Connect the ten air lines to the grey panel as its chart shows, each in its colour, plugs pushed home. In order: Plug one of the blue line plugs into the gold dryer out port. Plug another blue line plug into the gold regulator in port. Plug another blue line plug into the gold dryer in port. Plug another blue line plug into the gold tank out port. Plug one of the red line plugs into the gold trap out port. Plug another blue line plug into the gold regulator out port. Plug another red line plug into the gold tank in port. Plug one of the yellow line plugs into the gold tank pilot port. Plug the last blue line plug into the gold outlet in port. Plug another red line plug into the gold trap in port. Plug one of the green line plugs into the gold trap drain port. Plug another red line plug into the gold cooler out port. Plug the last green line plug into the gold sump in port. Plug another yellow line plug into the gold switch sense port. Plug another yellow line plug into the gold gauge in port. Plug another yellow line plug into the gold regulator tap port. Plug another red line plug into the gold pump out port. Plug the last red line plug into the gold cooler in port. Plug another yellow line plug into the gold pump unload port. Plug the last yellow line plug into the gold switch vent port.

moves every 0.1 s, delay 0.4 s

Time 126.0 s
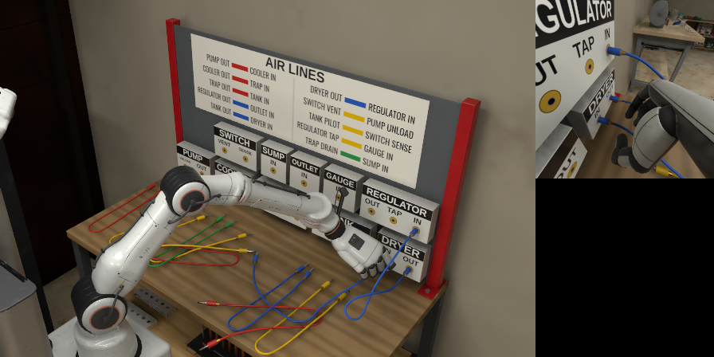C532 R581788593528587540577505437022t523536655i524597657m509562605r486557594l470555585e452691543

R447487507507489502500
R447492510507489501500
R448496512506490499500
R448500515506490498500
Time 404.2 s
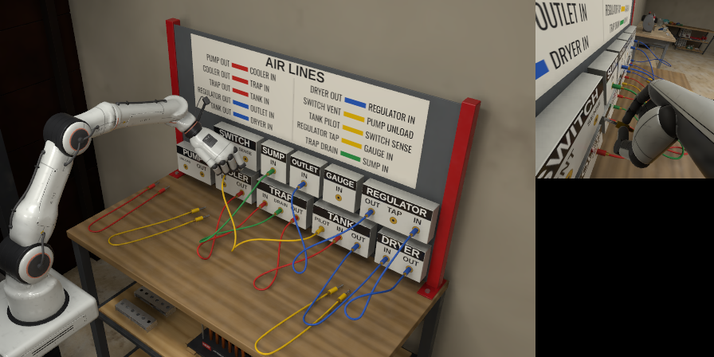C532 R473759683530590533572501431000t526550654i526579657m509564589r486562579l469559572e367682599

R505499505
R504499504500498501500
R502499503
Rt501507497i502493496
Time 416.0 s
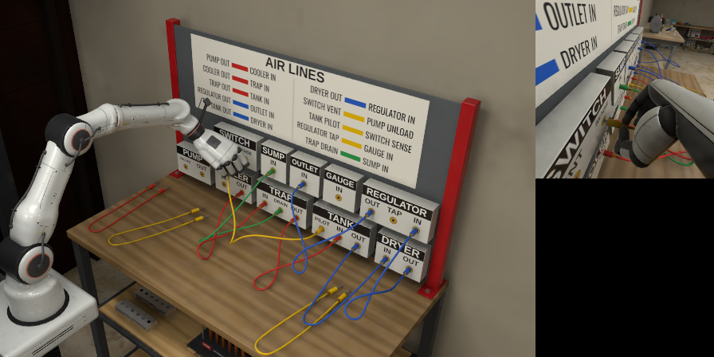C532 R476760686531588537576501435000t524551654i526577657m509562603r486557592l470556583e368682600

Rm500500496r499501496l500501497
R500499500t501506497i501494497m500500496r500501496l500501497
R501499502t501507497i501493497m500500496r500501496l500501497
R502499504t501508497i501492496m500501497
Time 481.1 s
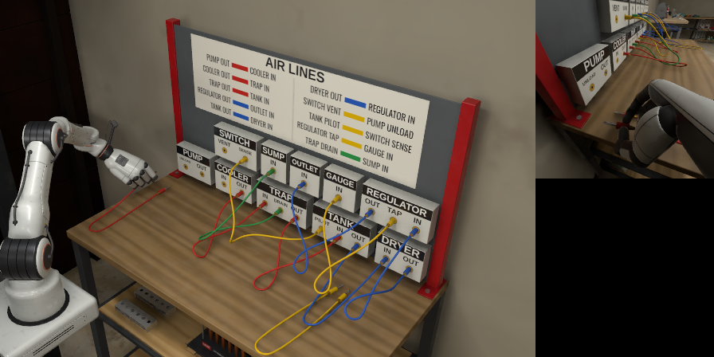C532 R387800732533583544580500440000t525551654i526580657m509564589r485561579l469559572e337700629

R501448493506499500500t501508496i501492496
R502446492507499500500t502509496
R503444491507499500500
R505443489507499501500
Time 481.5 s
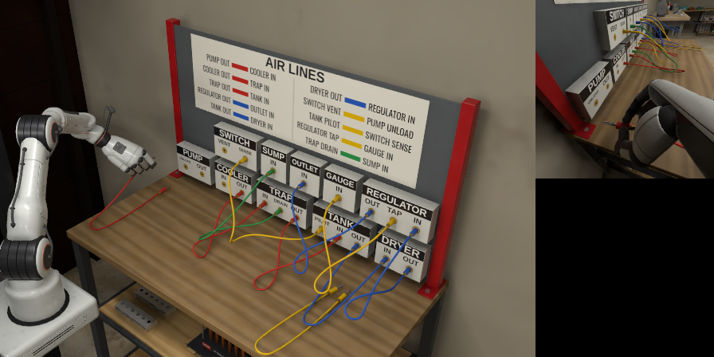C532 R387785731532581550580505440000t525551654i526580657m509564589r485561579l469559572e337691620

R506444487507500500500t501507497i501494497
R513455480505501500500
R521471473502502500500i501493497
R526499472497503500500t501509496i502492496
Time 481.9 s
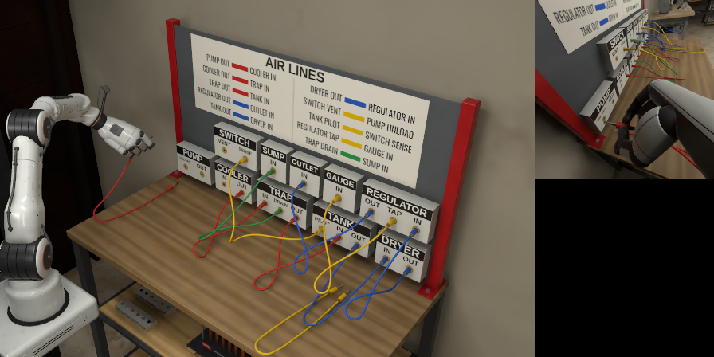C532 R388758729531575559581511443000t525551654i526580657m509564589r485561579l469559572e338681607

R526526476492503500500t501511495i502490495
R525545481489503501500t501512494i502489494
R523550484488503501500t501514493i502487493
R522551487489503501500t502514493
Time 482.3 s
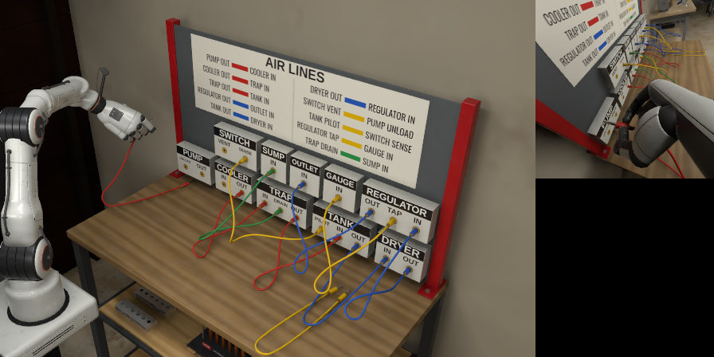C532 R392740723531570564581516444000t525551654i526580657m509564589r485561579l469559572e339674594

R522551489489503502500
R521550491490503502500
R521548494491503502500
R522545498493503502500
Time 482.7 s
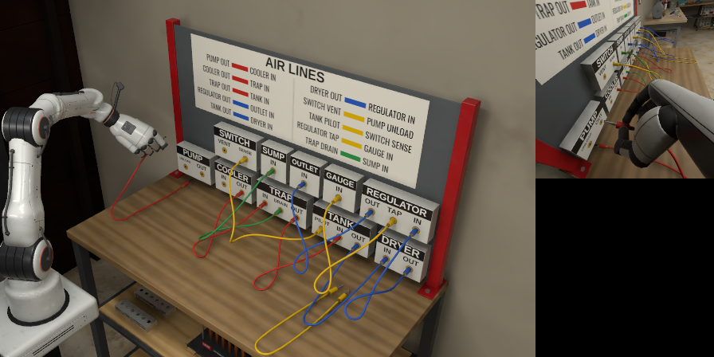C532 R403753713532578554579510439000t525551654i526580656m509564589r485561579l469559572e342675597

R522541502494503501500
R523535508497502501500
R523525516500502500500
R521514517502502500500
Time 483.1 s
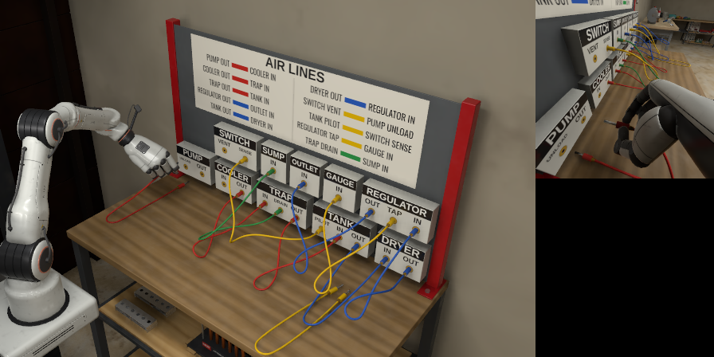C532 R413779708531587538576501435000t525551654i526580656m509564589r485561579l469559572e347682609

R515505516503501499500
R508498510
R502498503
hold
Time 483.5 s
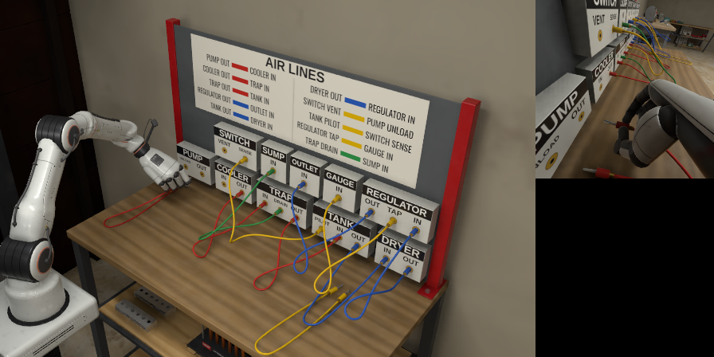C532 R422794711531590532573499432000t525551654i526580656m509564589r485561579l469559572e353694621

Rt501509496i502492496r500500499
Rt501506497i501495497
R502498502
R506498506501499500500
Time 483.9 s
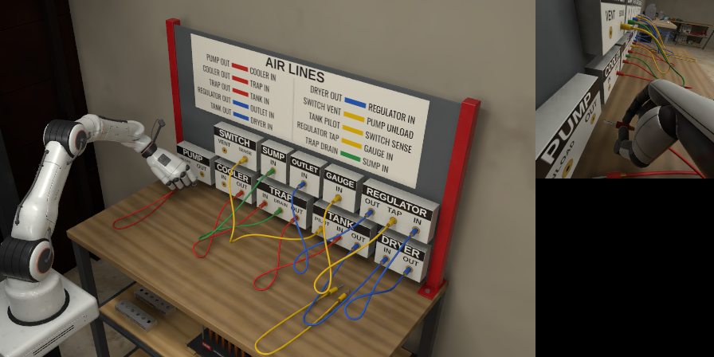C532 R428797717532589533572500431000t525551654i526580656m509564589r485561579l469559572e355698624

R508499507502497499500
R508500506503496498500
R506499506502497498500t500507497i501493497
R506498506t500508497
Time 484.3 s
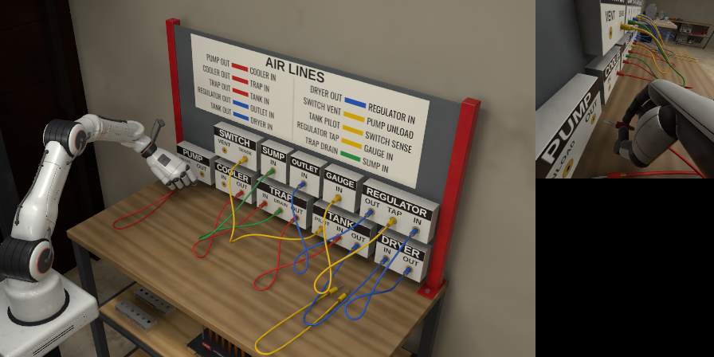C532 R428796717532588534572500431000t526551654i526580656m509564589r486561579l469559572e355698624

R504499504t500506497i501494497
hold
R500499499501499500500
hold
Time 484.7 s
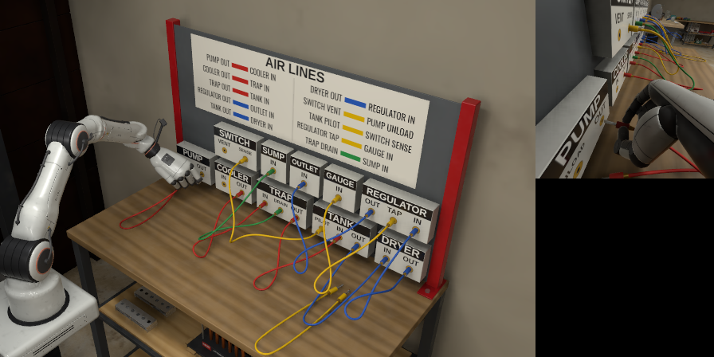C532 R431797721533587537575500434000t525551654i526580656m509564589r486561579l469559572e357699625

hold
hold
hold
R501498501
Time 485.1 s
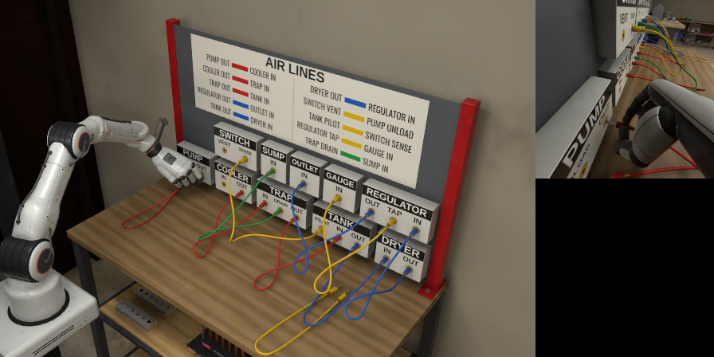C532 R432797722533587537575500434000t525551654i526580656m509564589r486561579l469559572e357700626

R502498503
R504499505
R505500504t501508497i501493497
R504500502500500500500t501509496i501491496
Rt502510496i502490496
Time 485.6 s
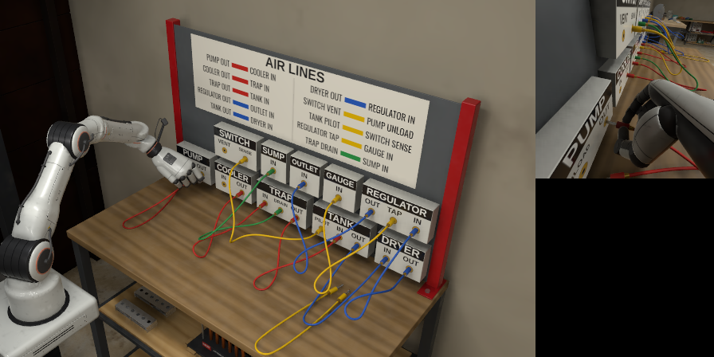C532 R432796722532587538576500435000t525551654i526580656m509564589r486561579l469559572e357700626

Rt502512495i502489495
Rt503513494i503488494
Rt503514493i503487493
hold
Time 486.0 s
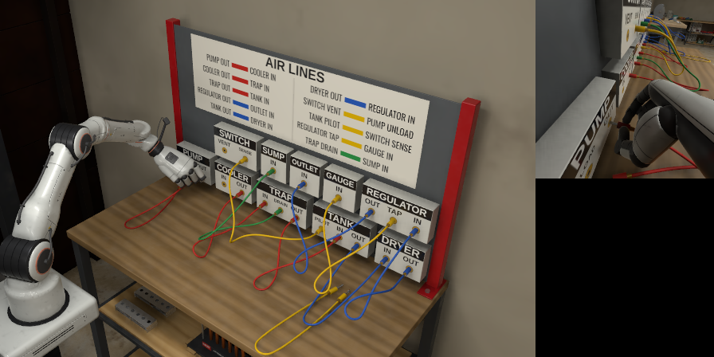C532 R434797724532587538576500435000t524551654i526580656m509564589r486561579l469559572e358702627

hold
Rt503516492i502484491
Rt503518491i502483490
R503498503t503519491i502481490
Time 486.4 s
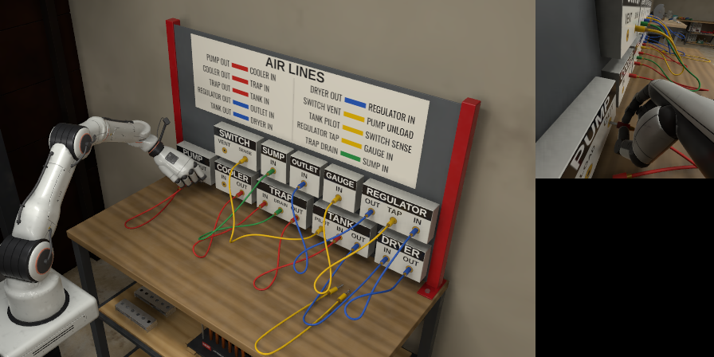C532 R434797724532587538576500435000t525551654i527580656m509564589r486561579l469559572e358702627

R504498505
R505499505
R505499506
R507499508
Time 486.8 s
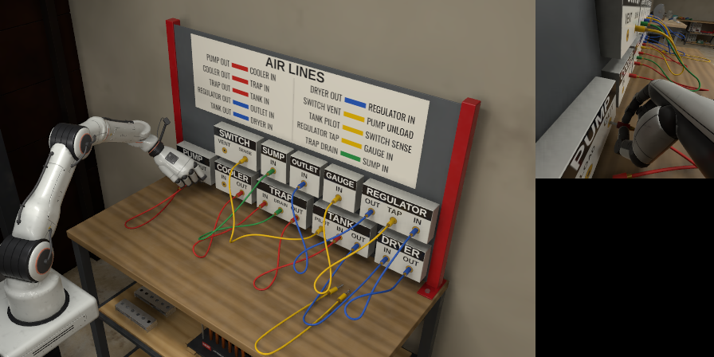C532 R434797724532587538576500435000t524552654i527580656m509564589r486561579l469559572e358702627

R508498509
R509499510
R508500509t505518491i503480488
R506499506
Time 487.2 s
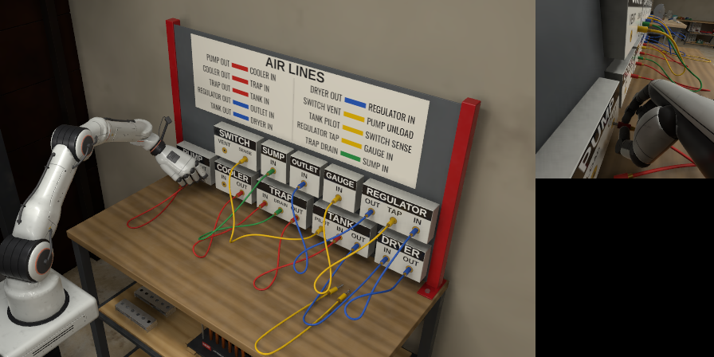C532 R435797726532587537575500434000t523552654i527580657m509564589r486561579l469559572e359704628

R504500504
hold
hold
R502499501t503509496i502490495
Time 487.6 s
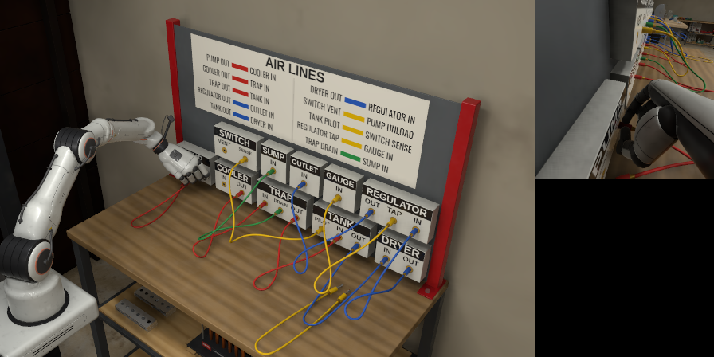C532 R437796729532587537575500434000t521552653i526580657m509564589r486561579l469559572e360707630

R501498500t499500500i500499500
Rt500499500i500501500
R501499500t500498500i500502500
Rt501498500i500502500
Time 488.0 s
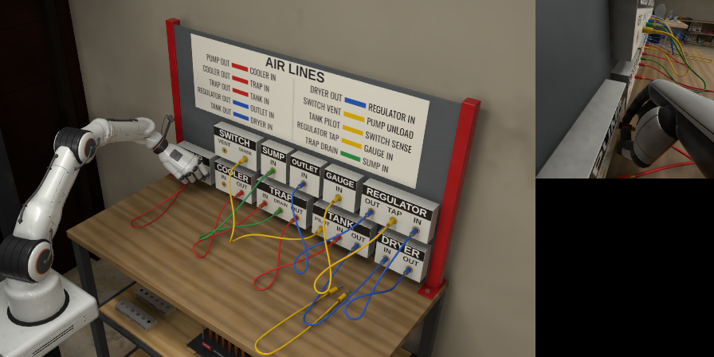C532 R437796729532587538575500434000t521552653i526580657m509564589r486561579l469559572e360707630

Rt500497500i499502500
R500499498t502493500i499508499m500499506r500498505l501498505
Rt502495501m500499508l500498504
Rt503497501i500504500m500499508r500497510l501497508
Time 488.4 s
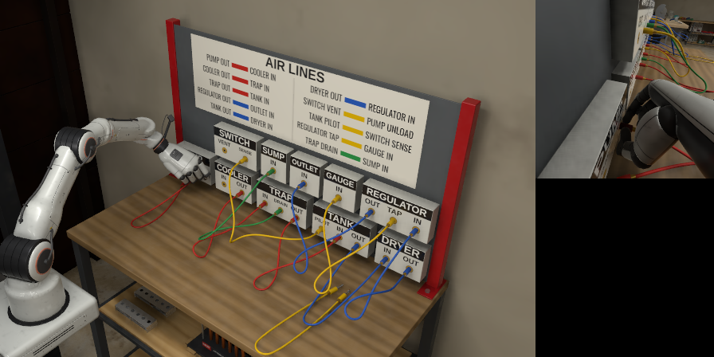C532 R437796729532587538576500435001t521550654i526582657m509564589r486561579l469559572e360707630

Rm500500509l501499505
R498495495t501496500i499503500m500500508r500500505
R492489489499500500500t500495500i499504500m500500503r500500503l500500502
R485483480498498500500t500496500m500500503r500500503l500500502
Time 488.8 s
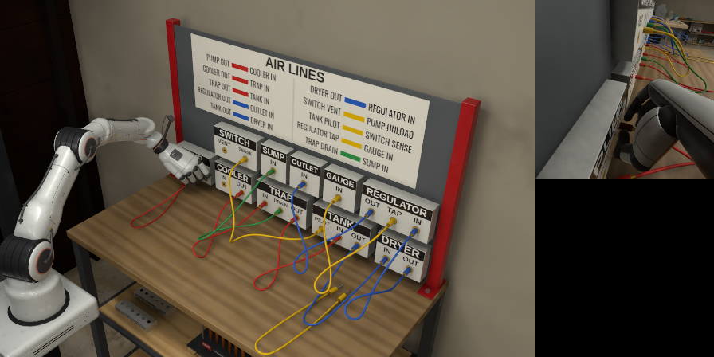C532 R437796729532587538576500435010t523545654i525590656m509563595r486559584l469557576e360707630

R478481472498496500500l500500502
R474483466498494500500r500499502l501500502
R473490464497493500500m500500501l501500502
R473497463497493500500r500500501
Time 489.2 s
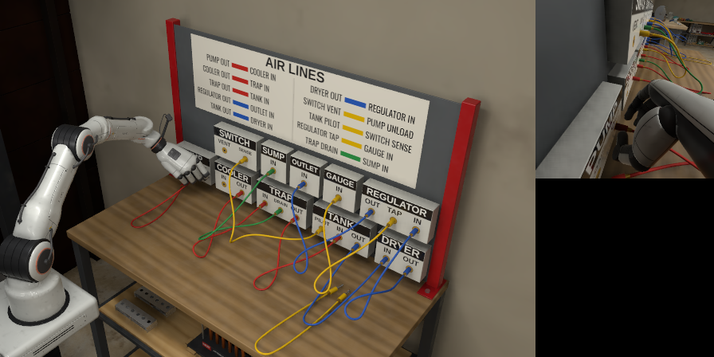C532 R436794727532587537576500435015t524541654i524592657m509562603r486558590l469556581e359704628

R471502463498492501500l500499501
R470506462498491501500
R471509461498491502500
R472514461499491503500
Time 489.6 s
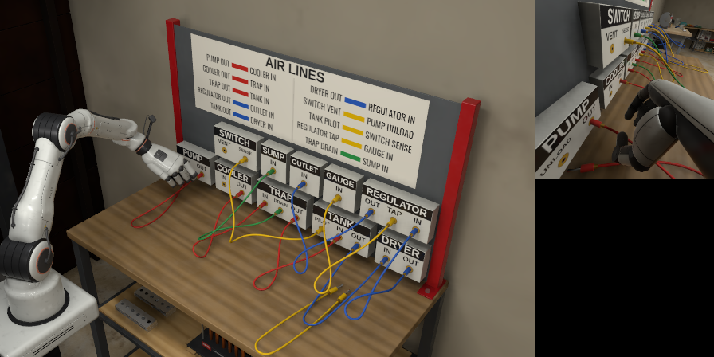C532 R424788711529588538582497443017t524540654i524594657m509562605r486557593l470556584e353688615

R473519463499491503500l501500500
R479523471498493503500
R488523482497496503500
R495517492498498503500
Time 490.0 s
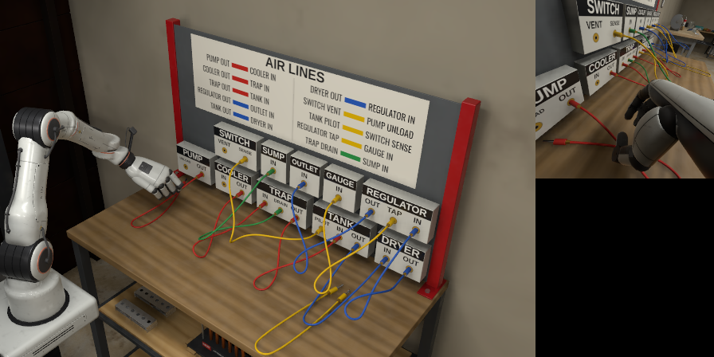C532 R410791695523589540589497455017t524540654i524594657m509562605r486557594l469555584e347677601

R499508497
hold
R500498499499500500500
hold
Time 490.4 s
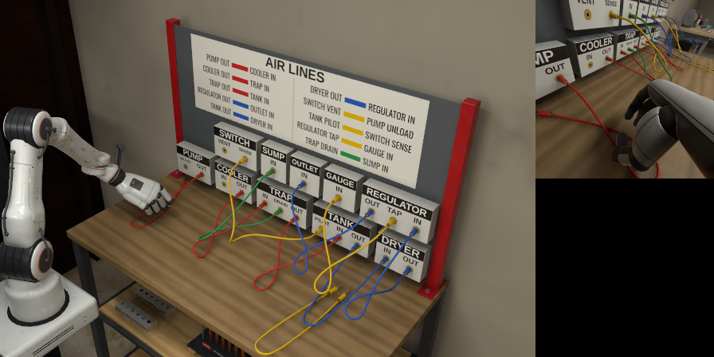C532 R402801685516590540593500463017t524540654i524594657m509562605r486557594l470555584e345674593

hold
R506503505t501505500i501495500
R511507510
R512511510t500504500
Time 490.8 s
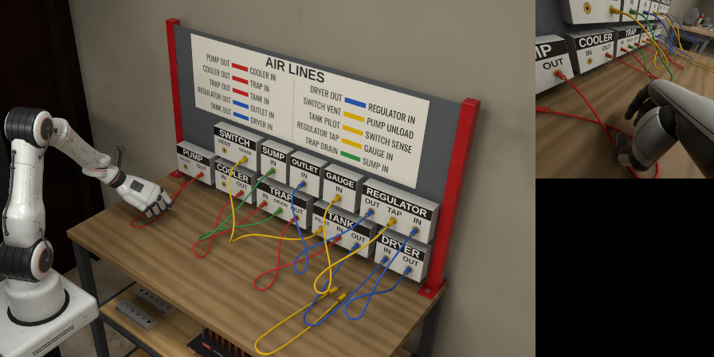C532 R402802685515591539593500463017t524540654i524594657m509562605r486557594l470555584e345674594

R510511508t500499500i500498499
R507511505t500505498i501493497m500500497r500500497l500501498
R504512503t500501500i500499500m500500501r500499500l500500501
R501512501t500504499i500495499m500500499r500500499l500500499
